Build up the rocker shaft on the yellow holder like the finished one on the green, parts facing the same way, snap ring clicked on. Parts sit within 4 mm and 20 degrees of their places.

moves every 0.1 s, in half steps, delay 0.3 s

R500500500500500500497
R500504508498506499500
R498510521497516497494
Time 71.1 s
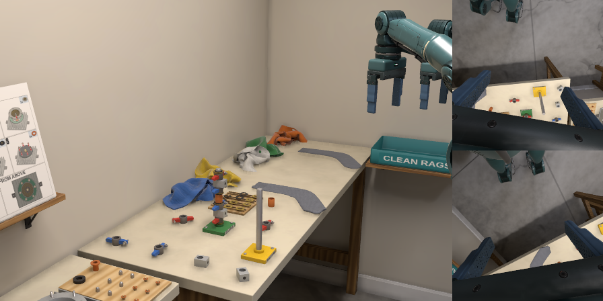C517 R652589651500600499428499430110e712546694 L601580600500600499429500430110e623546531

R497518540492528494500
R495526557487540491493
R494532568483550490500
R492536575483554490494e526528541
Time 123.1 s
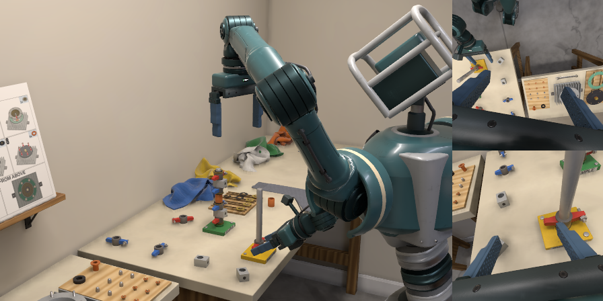C517 R521683603427557538546500589086e610650639 L503580540500600499426500433110e522546471

B491521502
B494515501
B497508500
hold
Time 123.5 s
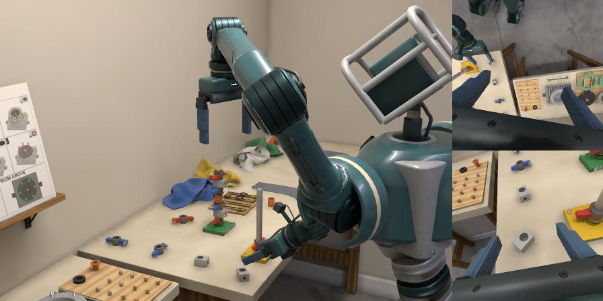C517 R515683591427557537545500589086e604650628 L497580528500600500426500433110e517546459

hold
hold
hold
hold
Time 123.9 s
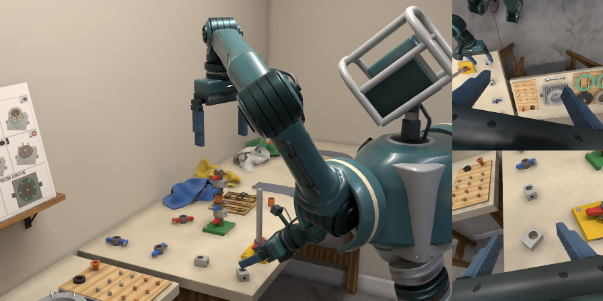C517 R514683590427557537545500589086e603650626 L496580527500600500426500433110e516546457

hold
R499500502500500500490
R484496509500498500500
R464494520500496500474
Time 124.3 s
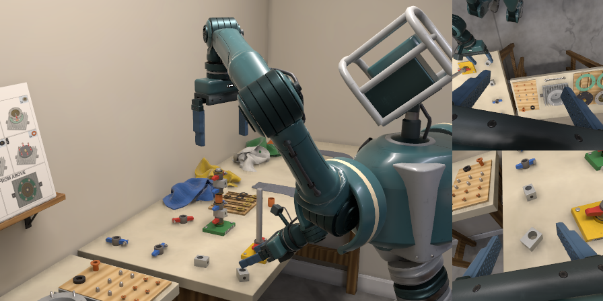C517 R514683590427557537545500589086e603650626 L496580527500600499426500433110e516546457

R439492534500496500500
R419496546500494500478
R405500554500492500500
R404508556500490500493
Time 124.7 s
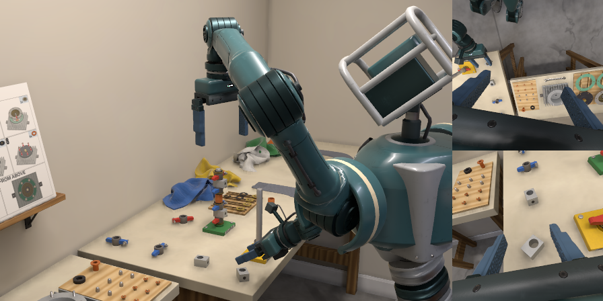C517 R507682594426557536544500590058e601647627 L497580526500600499426500433110e516546457

R409516553500492500500
R419520546500492500500
R441520533
R463514523501496502500
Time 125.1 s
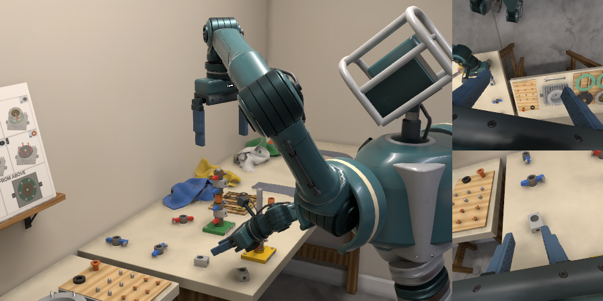C517 R487684605425558532538500592042e593642625 L496580526500600499426500433110e516546457

R482508511
hold
hold
hold
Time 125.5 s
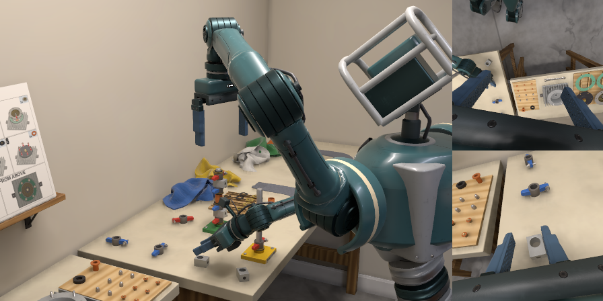C517 R478687610423557529536500593042e588640622 L496580526500600499426500433110e516546457

R498514507500496500500
R497528511500492500500
R499536511500492500500
R499534504
R499532502
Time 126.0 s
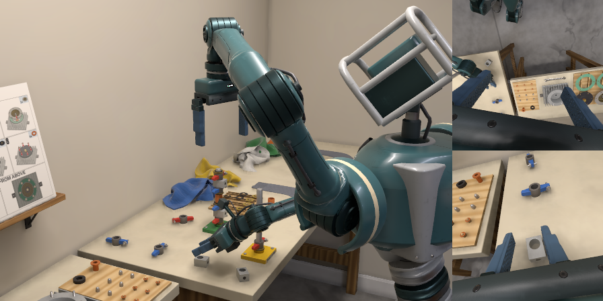C517 R478689611423557527533500594042e589641622 L496580526500600499426500433110e516546457

R500526500
R500514500
R500504500
hold
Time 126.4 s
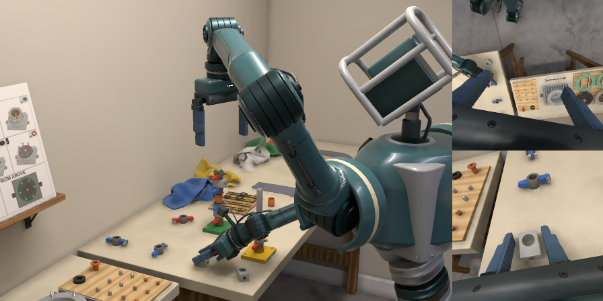C517 R478696612422557526531500595042e589644620 L496580526500600499426500433110e516546457

R500500500499500498481
hold
R500500500500500500500
hold
R500498500
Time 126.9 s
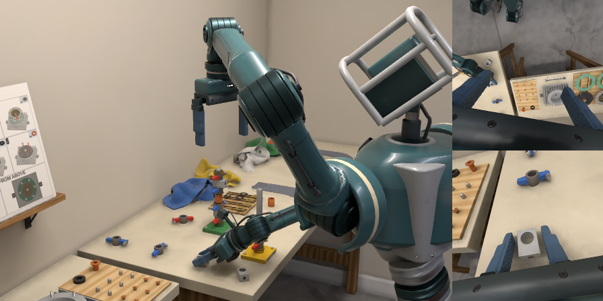C517 R478697612422558525531500595034e589644620 L496580526500600499426500433110e516546457

R500486500
R500472500
R500456500
R500450500
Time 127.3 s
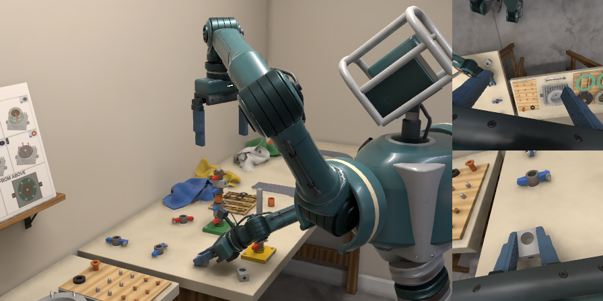C517 R478696612422557525531500595028e589643620 L496580526500600499426500433110e516546457

R500456500
R500470500
R500484500
hold
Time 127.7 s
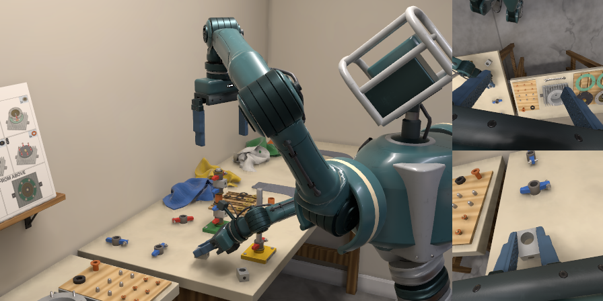C517 R478687612422557526531500595028e589639624 L496580526500600499426500433110e516546457

hold
hold
hold
R511486501
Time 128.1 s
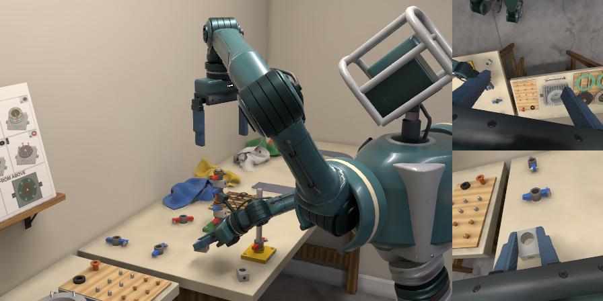C517 R478684612422557526531500595028e589638624 L496580526500600499426500433110e516546457

R521468500500502500500
R534444501500504500500
R544428500500506500500
R552414502500506500500
R557408503500508500500
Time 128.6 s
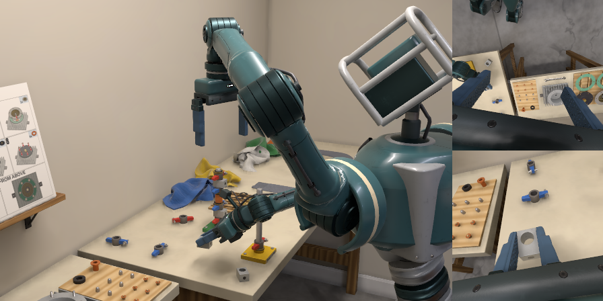C517 R482678612423557527533500595028e592636628 L496580526500600499426500433110e516546457

R563406503500508500500
R567410502500508500500
R576420504500508500500
R584430503500508500500
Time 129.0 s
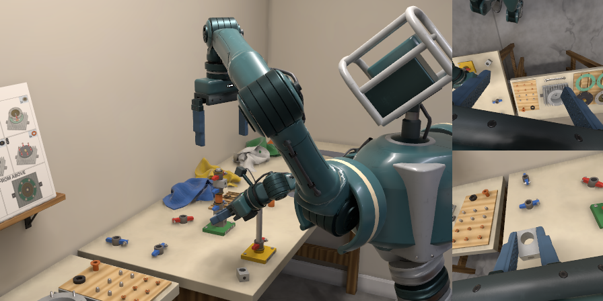C517 R494659613424557531538500593028e599628636 L496580526500600499426500433110e516546457

R584444503499508498500
R578456503500506500500
R557474503500504500500
R538486502
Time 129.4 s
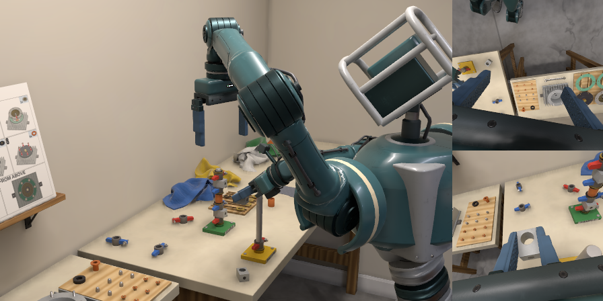C517 R511644613426557535543500590028e608621642 L497580526500600499426500433110e516546457

R518494499
hold
R500500500
hold
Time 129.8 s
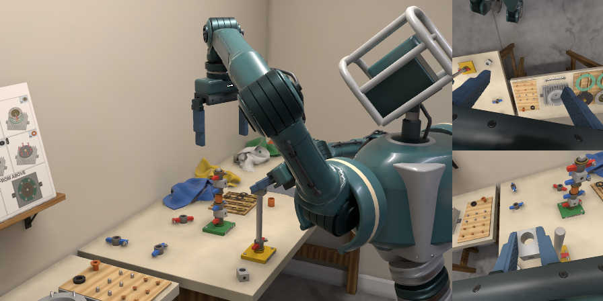C517 R520641614426557536544501590028e614619645 L496580526500600499426500433110e516546457

R501500502
R501500512
R502500522
R503500534
R505502540
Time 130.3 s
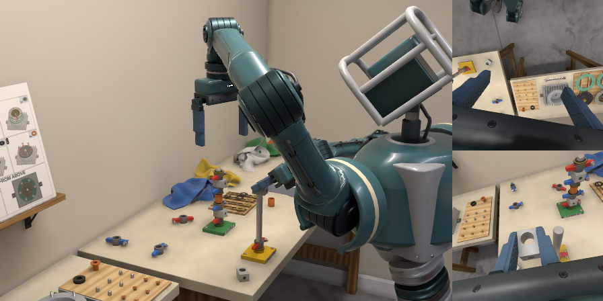C517 R520640614426557536544500590028e615619645 L496580526500600499426500433110e516546457

R506502542
R505500540
R505500532
R502502522
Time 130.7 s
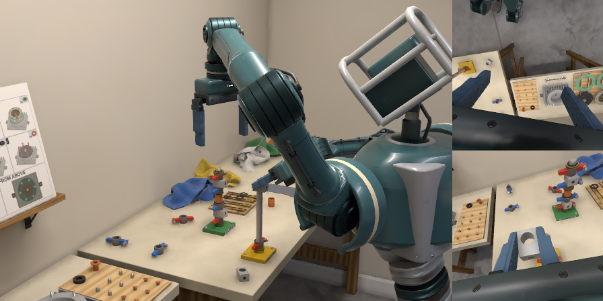C517 R521641622426557536544501590028e621619646 L496580526500600499426500433110e516546457

R501506510
R501510502
R500512500
R500510500
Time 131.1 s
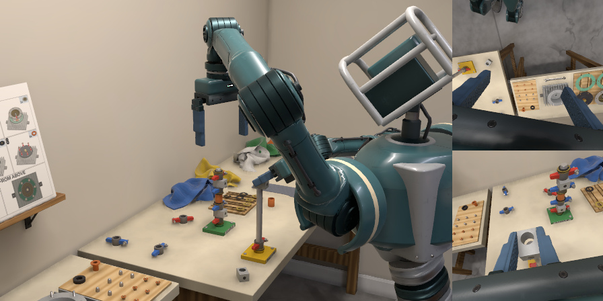C517 R521641627426557536544501590028e624618647 L496580526500600499426500433110e516546457

R500506500
hold
hold
hold
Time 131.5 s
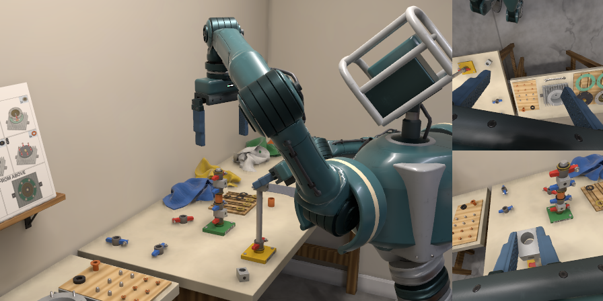C517 R521643627426557536544501590028e625619647 L497580526500600500426500433110e516546457

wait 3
R499498502
hold
hold
R499512502
R499528502
R499548502
R499560502
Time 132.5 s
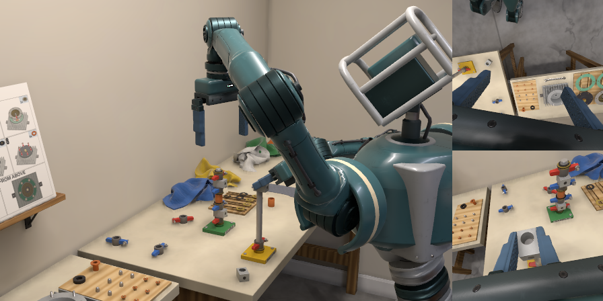C517 R521644627426557536544501590028e625620647 L497580526500600500426500433110e516546457

R499570502
R499572504
R499572504
R499572504
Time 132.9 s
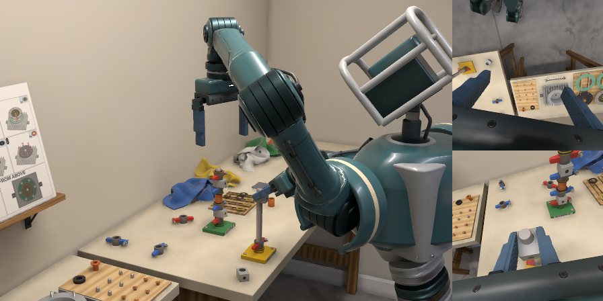C517 R521656627426557536544501590028e626626646 L497580526500600500426500433110e516546457

R497572505
R497572505
R497564505
R497556505
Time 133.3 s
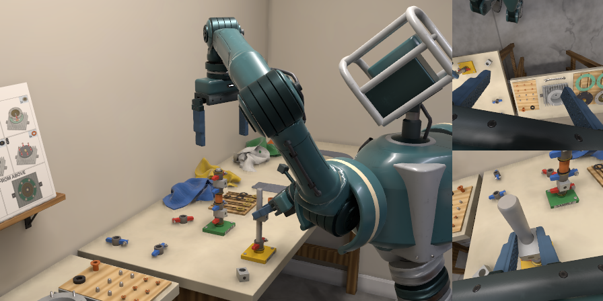C517 R521670627426557536544501590028e627633643 L497580526500600500426500433110e516546457

R497542505
R497528505502502499512
R497514505
hold
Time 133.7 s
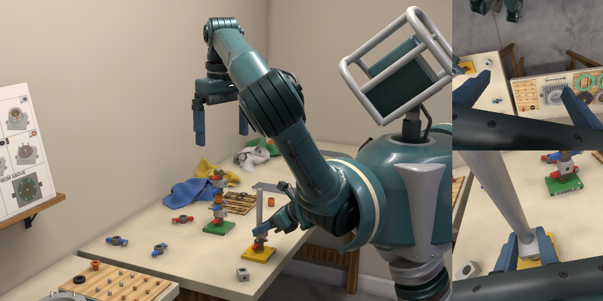C517 R521682627426557535544501590028e628639641 L497580526500600500426500433110e516546457

hold
hold
hold
hold
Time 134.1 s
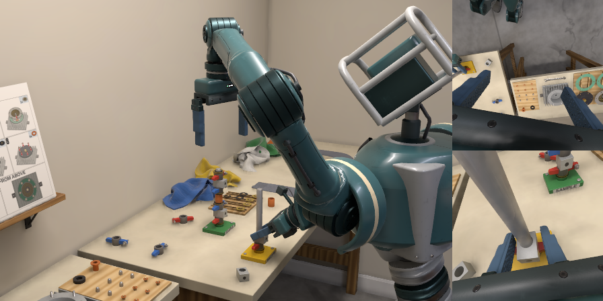C517 R521684627427557537545500590040e627640640 L496580526500600499426500433110e516546457

R511492495
R521482488
R535474484
R538470481
R535474484
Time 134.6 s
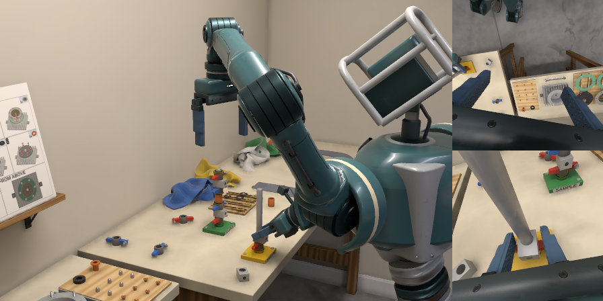C517 R523682626427557537545500590040e629639641 L496580526500600499426500433110e516546457

R523482487
R511490495
hold
R500500500
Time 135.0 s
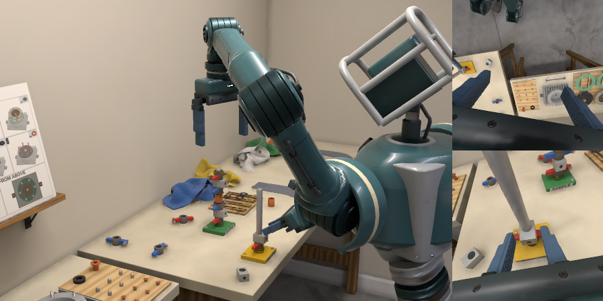C517 R530676623426557537544500590040e634637642 L497580526500600499426500433110e516546457

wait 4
R500502500
hold
hold
hold
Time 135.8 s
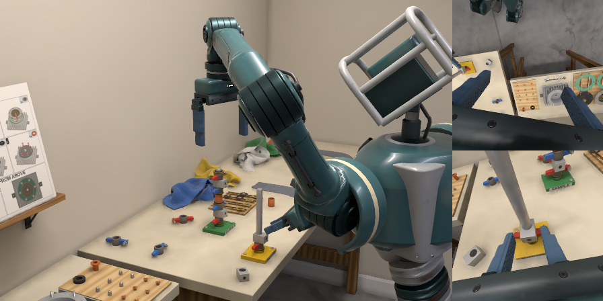C517 R531676623427557537545500590040e634637642 L496580526500600499426500433110e516546457

B500501501
B499505505
B498510511
B497516517
B495521522
B494525526
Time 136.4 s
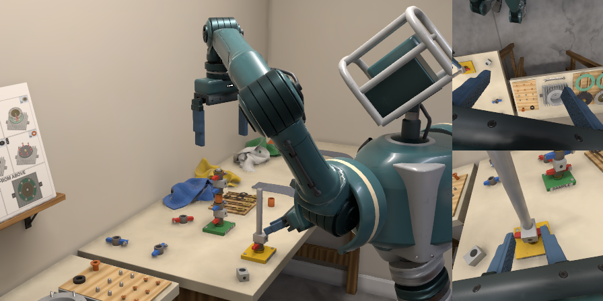C517 R529676621426557536544500590040e631637641 L496580525500600499427500432110e516546454

B493529530
B493532534
R499500498 B492535537
B492536538
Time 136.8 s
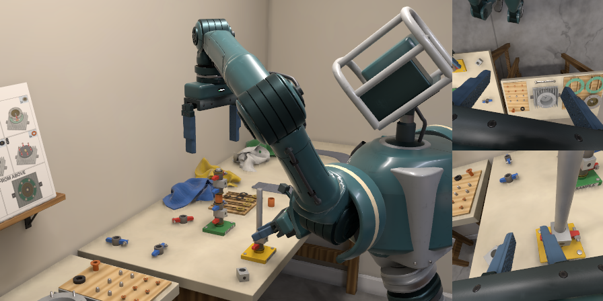C517 R517676608424557531537500593040e616637634 L491580510500600499431500427110e516546439

B491538539
B492537538
B492536538
B492534536
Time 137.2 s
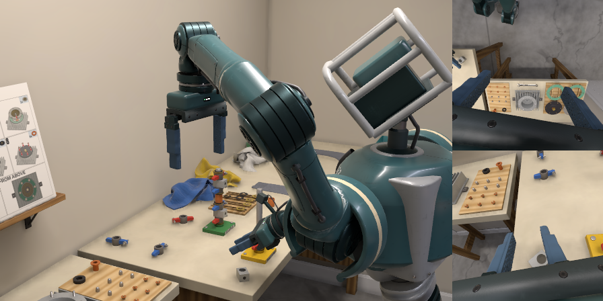C517 R500676585421557522527500596040e595637622 L484580485500600500440500420110e517546417

B492531534
B494528530
B495525526
B496520520
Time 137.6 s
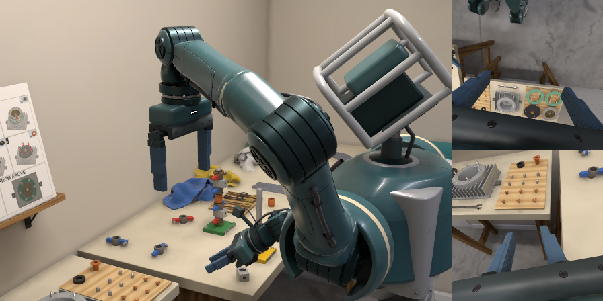C517 R485676561419557514516500599040e576637608 L480580459500600500449500414110e520546396

B497515515
B498509510
B499504505
hold
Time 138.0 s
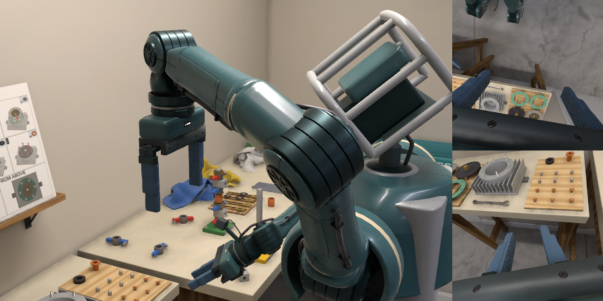C517 R477676544418557508509500600040e566637599 L479580442500600500455500411110e523546384

hold
hold
hold
R493500519500502500505
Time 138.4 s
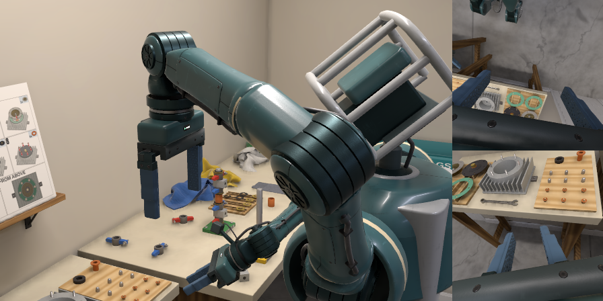C517 R476676541418557507508500600040e564637598 L480580440500600500456500410110e524546383

R487500541500504500517
R478500571500506500500
R471500589500508500516
R465500605500510500500
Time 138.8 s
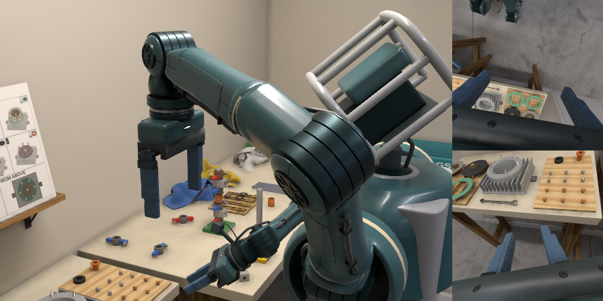C517 R475676544418557507509500600049e566636599 L480580440500600500456500410110e524546383

R463500612500512500515
R462502617500512500500
R463506612500510500508
R463508614500510500500
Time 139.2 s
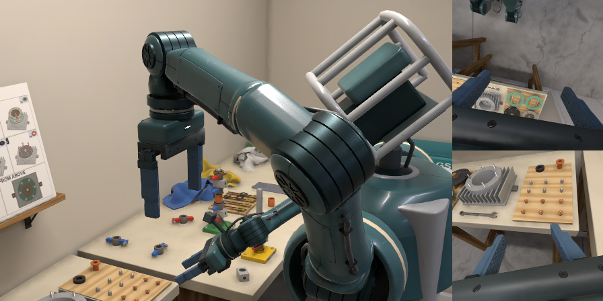C517 R468677563419557513515500599074e570631603 L480580440500600500456500410110e524546383

R463512612500510500503
R463516612500512500500
R462520610500512500500
R462522610501510502500
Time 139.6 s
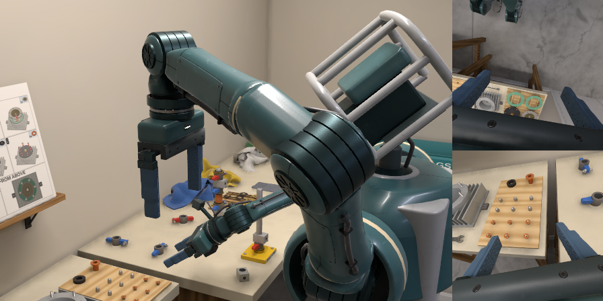C517 R460678588420557519523500597089e571627604 L480580440500600500456500410110e524546383

R462524608501510502500
R466526601500510500500
R469522588500510500500
R479516564
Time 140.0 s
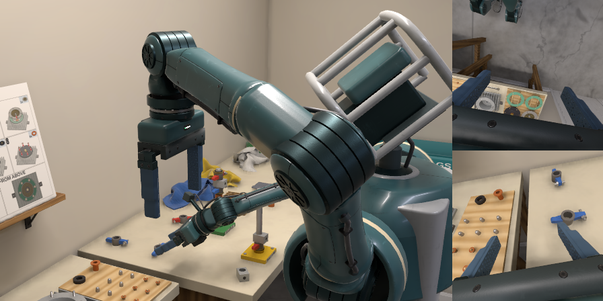C517 R452683611422557525530500595089e564627602 L480580440500600500456500410110e524546383

R485508542500504500500
R493504521
R498502507
hold
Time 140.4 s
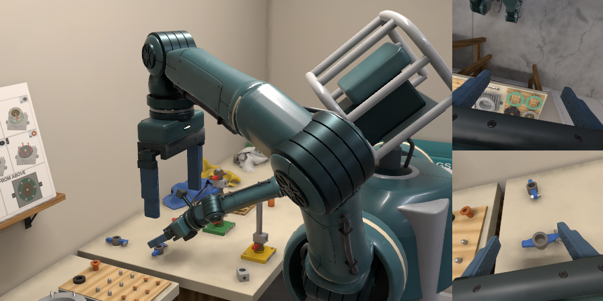C517 R447687628423557529535500594089e556625599 L480580440500600500456500410110e524546383

hold
R498518501500494500500
R495532504500490500500
R493538506502492499500
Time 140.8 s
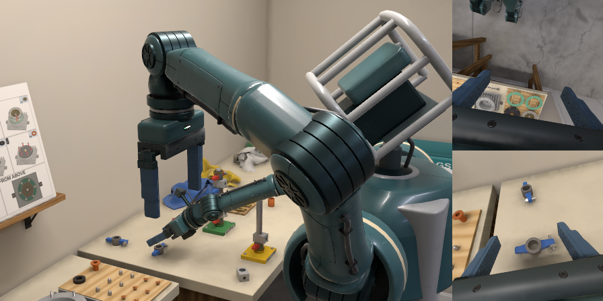C517 R446687630423557529536500593089e555625598 L480580440500600500456500410110e524546383

R495536504502496499500
R499532502e464494477
R501524502e472496481
hold
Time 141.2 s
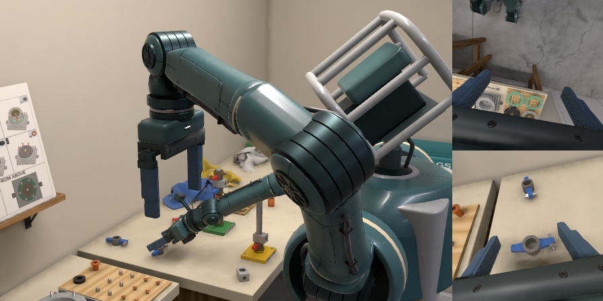C517 R445694631422557526531500595089e548624595 L480580440500600500456500410110e524546383

R500506500500500500500
R500502500
R499502498500500500481
hold
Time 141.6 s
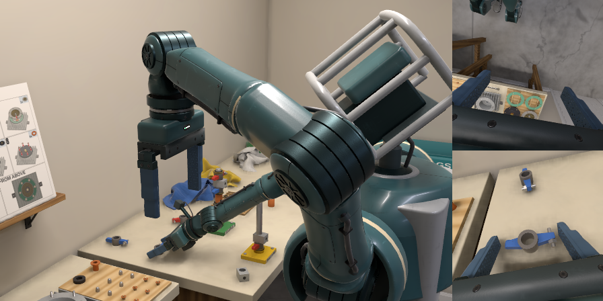C517 R445697631422557525531500595089e545623592 L480580440500600500456500410110e524546382

hold
hold
hold
hold
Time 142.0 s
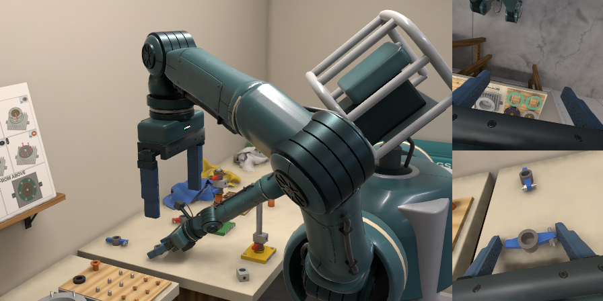C517 R445698631422557525531500595076e545624592 L480580440500600500456500410110e524546382

R500492500
R500480500
R501462502
R502450501
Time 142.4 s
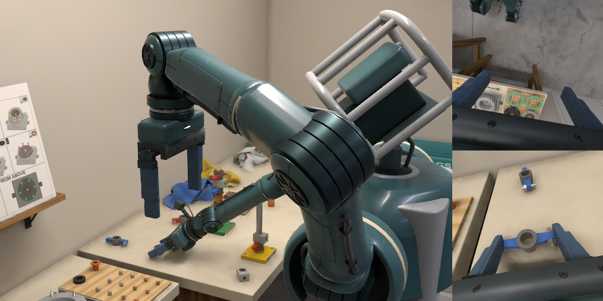C517 R445698631422557525531500595075e545624592 L480580440500600500456500410110e524546382

R502450499
R500460500
R500476500
R500490500
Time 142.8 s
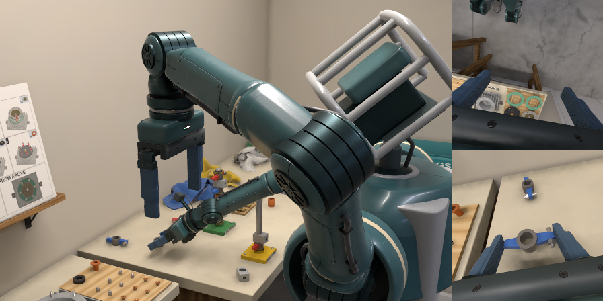C517 R445689631422557526531500595075e551621597 L480580440500600500456500410110e524546382

hold
hold
hold
R506480498
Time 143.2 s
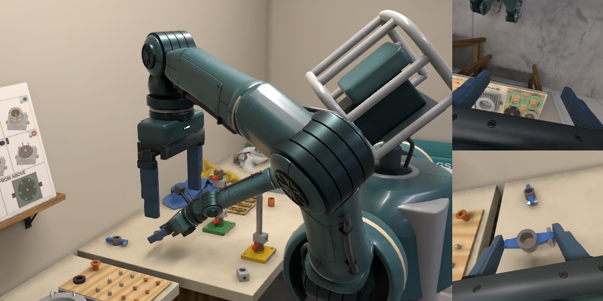C517 R445686631422557525531500595075e552619598 L480580440500600500456500410110e524546382

R512456497
R522422498500502500500
R528400496500504500500
R532384495500506500500
R537382492
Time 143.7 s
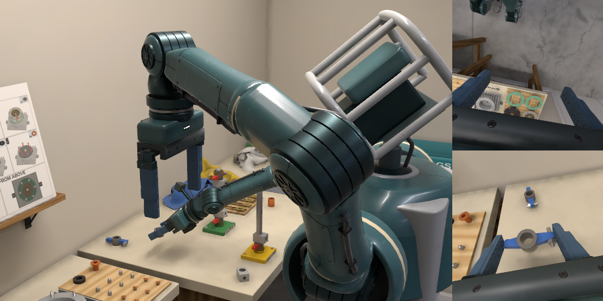C517 R447680631422557526531500595075e557615602 L480580440500600500456500410110e524546382

R552386492500504500500
R568400489500506500500
R588420488500506500500
R606442485500504500500
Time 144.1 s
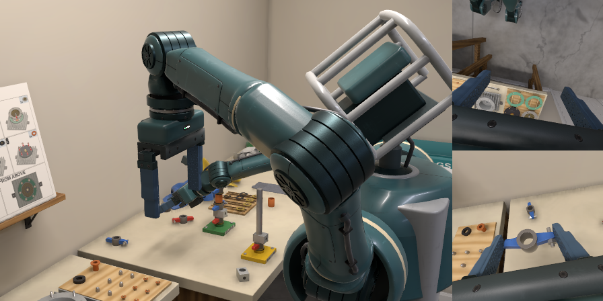C517 R454656630423557529534500594075e571604608 L480580440500600500456500410110e524546383

R618470484500504500500
R622490482499504498500
R626502483499504498500
R626506483498504501500
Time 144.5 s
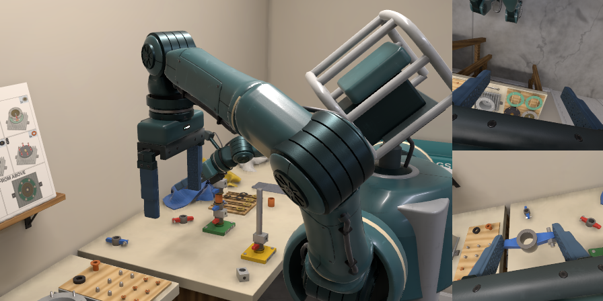C517 R474640627424557532538499592075e593600611 L480580440500600500456500410110e524546383

R626506483498504501500
R624506482499504498500
R617506482499504498500e612526441
R603506483e601526438
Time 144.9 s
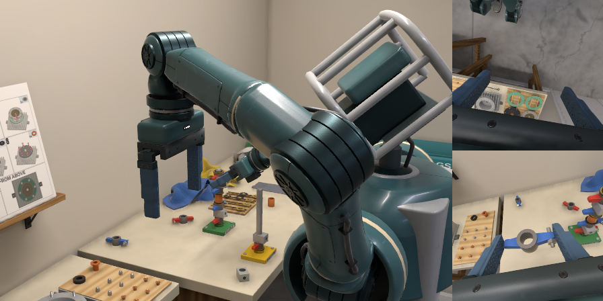C517 R500640623425556534541500591075e619604606 L480580440500600500456500410110e524546382

R578504489500502500500e574522446
R552504494
R524502497
R508504498
